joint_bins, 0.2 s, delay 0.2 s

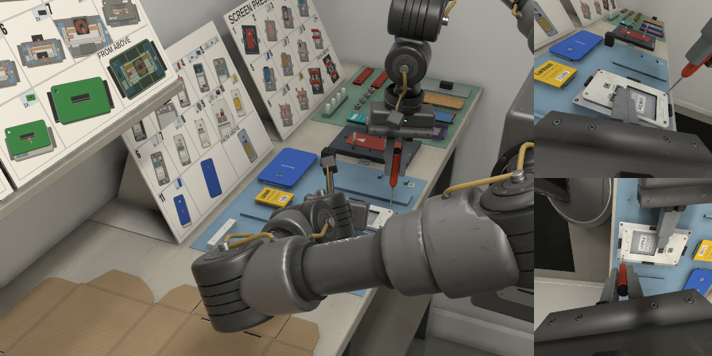R joints 115 39 -118 142 -68 3 -103, 362 -260 113, 0 0 -100, 93 37 0, 14. L joints 63 7 -99 98 -9 -23 -113, 440 -209 34, 19 -88 -42, -98 -21 0, 0. Torso joints 703. Base. Camera 17 1048 823, 36 -79 -49, -90 -43 4

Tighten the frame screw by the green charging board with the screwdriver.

125 127 127 128 128 124 128 1 128 128 128 128 128 128 128 0 128 128 128 128
